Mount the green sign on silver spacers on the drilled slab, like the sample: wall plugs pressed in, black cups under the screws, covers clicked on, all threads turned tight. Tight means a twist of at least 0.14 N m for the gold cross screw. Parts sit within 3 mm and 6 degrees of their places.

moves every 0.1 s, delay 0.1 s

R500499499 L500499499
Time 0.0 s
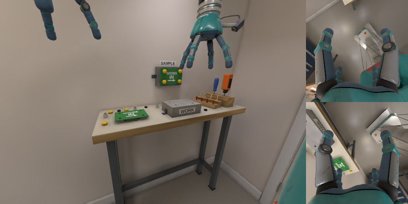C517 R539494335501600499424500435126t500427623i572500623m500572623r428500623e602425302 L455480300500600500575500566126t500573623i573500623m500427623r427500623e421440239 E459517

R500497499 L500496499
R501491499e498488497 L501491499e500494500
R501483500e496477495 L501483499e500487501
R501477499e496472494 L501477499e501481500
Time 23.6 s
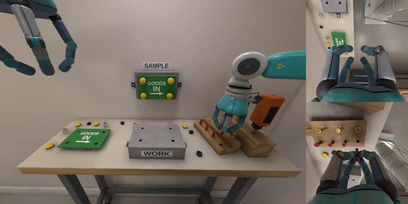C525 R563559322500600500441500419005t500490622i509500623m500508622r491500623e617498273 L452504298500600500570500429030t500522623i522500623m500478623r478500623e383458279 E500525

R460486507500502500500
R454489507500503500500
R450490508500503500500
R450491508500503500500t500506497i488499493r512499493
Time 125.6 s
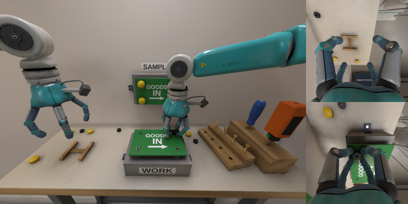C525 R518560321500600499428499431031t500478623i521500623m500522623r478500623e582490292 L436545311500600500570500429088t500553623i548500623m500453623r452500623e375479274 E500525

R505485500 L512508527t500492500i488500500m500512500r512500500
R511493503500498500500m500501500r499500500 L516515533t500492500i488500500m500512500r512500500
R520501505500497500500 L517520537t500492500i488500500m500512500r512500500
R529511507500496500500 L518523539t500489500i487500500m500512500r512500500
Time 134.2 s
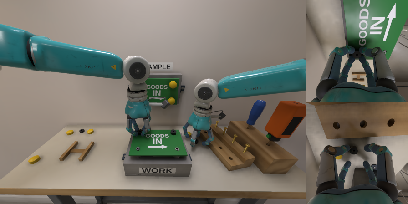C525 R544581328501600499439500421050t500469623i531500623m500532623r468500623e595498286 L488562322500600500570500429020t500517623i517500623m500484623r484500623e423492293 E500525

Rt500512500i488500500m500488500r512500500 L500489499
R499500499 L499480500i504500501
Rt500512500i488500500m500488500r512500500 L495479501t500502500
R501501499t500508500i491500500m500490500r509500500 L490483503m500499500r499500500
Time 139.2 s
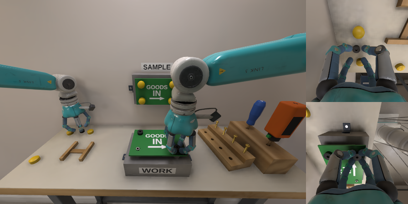C525 R518562304500600499429500430015t500487622i514500622m500515622r486500622e587492291 L411579348500600500570500429034t500524623i524500623m500476623r476500623e395497284 E500525

Rt500498500i501500500m500501500r499500500 L501512500t500489500i489500500m500511500r511500500
Rt500497500i503500500m500503500r497500500 L501509500t500497499i495500498m500505498r505500498
Rt500497500i504500500m500504500r496500500 L500504499501500500500t500499500i498500500m500502500r502500500
R500497499t500493500i507500500m500507500r493500500 Lt500496500i496500500m500504500r504500500
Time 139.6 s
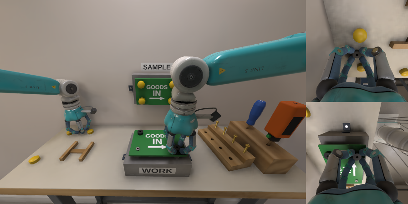C525 R518562304500600499429500430019t500484623i516500623m500516623r484500623e587492291 L412583349500600500570500429021t500517623i517500623m500483623r483500623e398500284 E500525

R500490499 Lt500498501i497500501m500502501r502500501
R501482499 Lt500497501i496500501m500504501r503500501
R504479499t500498500i503500500 Lt500499499i498500499m500502499r502500499
R508479499500501499500 L500500498t500495497i493500496m500507496r507500496
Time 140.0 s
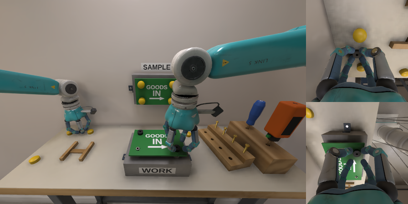C525 R518557304500600499429500430032t500477623i522500623m500523623r478500623e588490291 L412583349500600501570500429019t500516623i516500624m500484624r484500623e397500284 E500525

R516480498r499500500 L500494498t500492496i488500494m500512494r512500494
R524481497500500500500 L501485498t500492496i488500494m500512494r512500494
R535483496 L505477497
R543485495e540485485 L511475493
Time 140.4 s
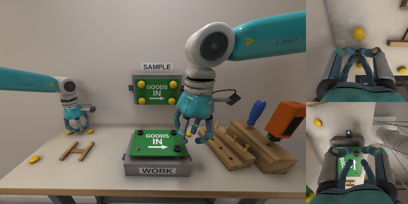C525 R527549303501600499429500430033t500477623i524500623m500523623r477500623e595484290 L412579348500600500570500429016t500515622i514500622m500486622r485500622e395498283 E500525

R546487495e542484481 L519476488
R546488495 L528477483
R547488495 L536479479
R547489495 L541480476
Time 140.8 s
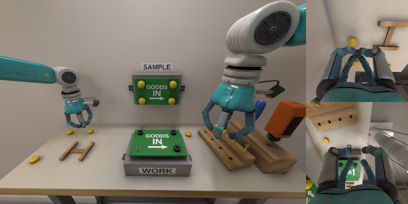C525 R547544301501600499429500430033t500477623i524500623m500523623r477500623e613478281 L422570343500600501570501429016t500515622i514500622m500486622r485500622e390492282 E500525

R544492495500501500500 L543481475
R539495496 L542482475
R530500498500500500500 L542483475
R520506498 L543483475
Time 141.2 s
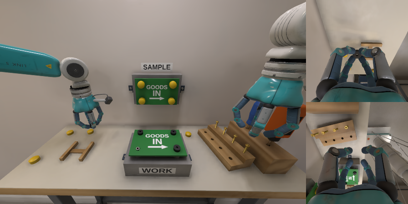C525 R566541300501600499428500431033t500477623i524500623m500523623r477500623e627473269 L440562332499600501570501429016t500515622i514500622m500486622r485500622e390488284 E500525

R512510498 L543483475
R506512499 L543482475
R503507499 L542483475
L542483475
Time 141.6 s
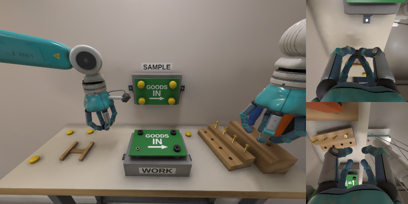C525 R570546300501600499428500430033t500477623i524500623m500523623r477500623e631474265 L459555321499600501570501429016t500515622i514500622m500486622r485500622e396486287 E500525

L543482475499500500500
L542483476
L538488478
L532494481
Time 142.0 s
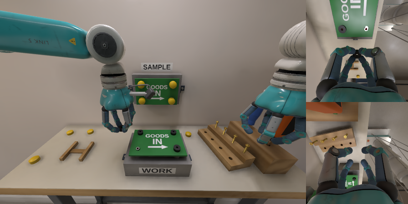C525 R570546299501600499428500430033t500477623i524500623m500523623r477500623e631474265 L476549312499600500570501429016t500515622i514500622m500486622r485500622e407485292 E500525

L523500485
L515507490
L508514495
L503517498
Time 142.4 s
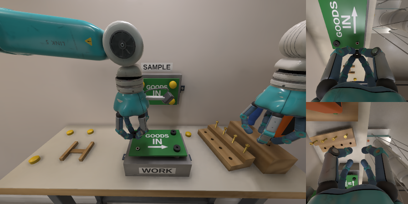C525 R570546299501600499428500430033t500477623i524500623m500523623r477500623e631474265 L487549306499600500570501429016t500515622i514500622m500486622r485500622e416486294 E500525

L501513499
L500507499
L500504499
L500503499
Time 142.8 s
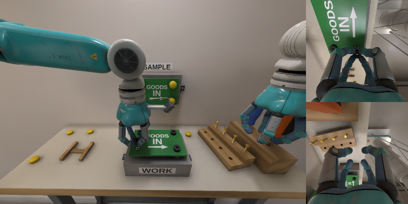C525 R570546299501600499428500430033t500477623i524500623m500523623r477500623e631474265 L487555305499600500570500429016t500515622i514500622m500486622r485500622e417490293 E500525

hold
hold
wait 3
L500503500
L500508500
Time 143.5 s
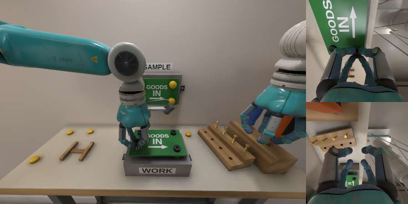C525 R570546299501600499428500430033t500477623i524500623m500523623r477500623e631474265 L488556305499600500570500429016t500515622i514500622m500486622r485500622e418490293 E500525

L500510499
L500510499
L500508499
L500505499
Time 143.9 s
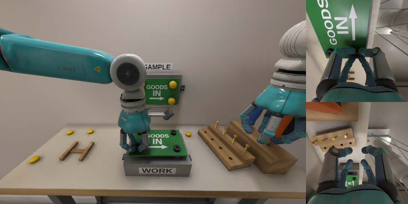C525 R570546299501600499428500430033t500477623i524500623m500523623r477500623e631474265 L488561305499600500570500429016t500515622i514500622m500486622r485500622e418493293 E500525

hold
hold
hold
R500492500500493500500t500504500i496500500m500496500r504500500 Lt500496498i494500497m500506497r505500497
R500484500500485500500 L500498499t500500501i499500500m500501500r501500500
